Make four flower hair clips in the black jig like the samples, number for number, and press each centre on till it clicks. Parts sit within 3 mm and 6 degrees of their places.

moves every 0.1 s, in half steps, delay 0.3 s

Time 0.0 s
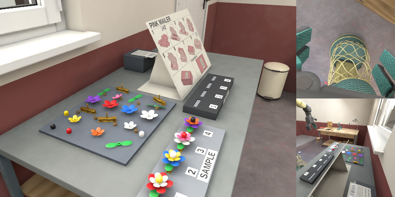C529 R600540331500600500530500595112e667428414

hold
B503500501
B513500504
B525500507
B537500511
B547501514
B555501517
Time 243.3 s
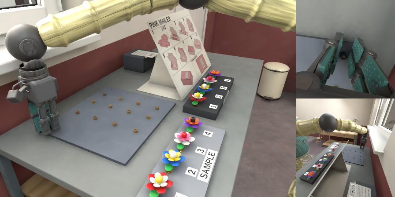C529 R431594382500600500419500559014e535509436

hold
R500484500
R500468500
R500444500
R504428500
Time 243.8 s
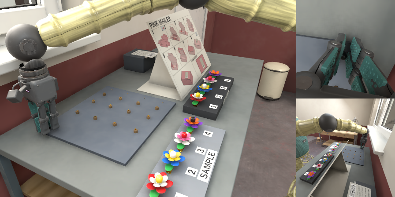C529 R431594382500600500419500559012e535509436

R512430501e513464511
R526442505e519462527
R553460515e529450554
R579470520e542438574
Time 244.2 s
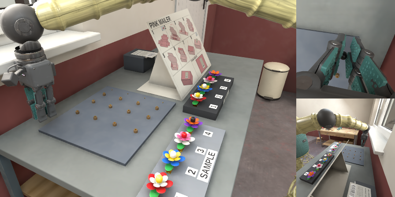C529 R431581382500600500419500559012e537503436

R599484526e549440583
R605494526e551446583
R607500526e552454579
R607500528e554458573
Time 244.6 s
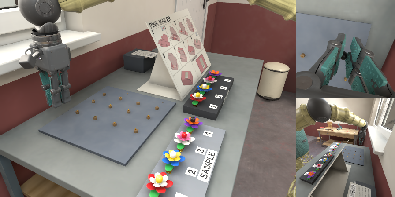C529 R444574386499600500419499559012e543492447

R607500528e554464569
R607500528e556466567
R607500528e557468563
R607500528e557472559
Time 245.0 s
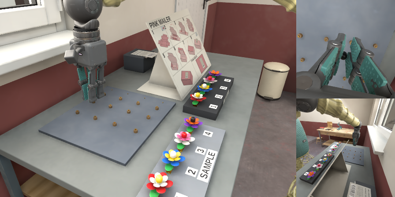C529 R466573392499600500419499559012e554481464

R607500530e559474557
R604502534e561478557
R602500540e565484560
R600500548e569488564
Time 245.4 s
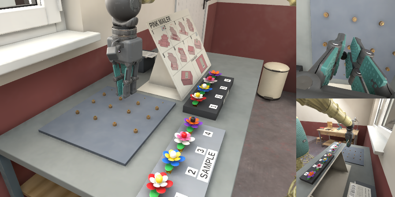C529 R489573399499600500419499559012e567474478

R595502555e572494566
R591502561e574500568
R586502567e580506571
R580500573e584512571
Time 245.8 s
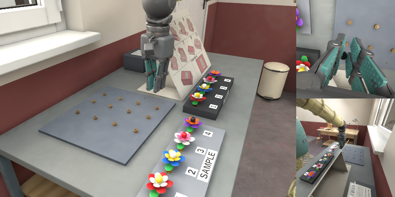C529 R510573408499600500419500559012e581469491

R578500576e590520571
R576500578e594526569
R576500578e598534570
R576500578e602542568
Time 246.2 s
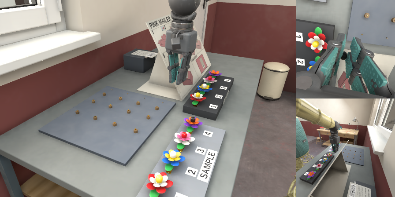C529 R528573423499600499419500559012e599470507

R576502578e607550564
R576502580e611562562
R576502580e617576561
R574506578e615590554
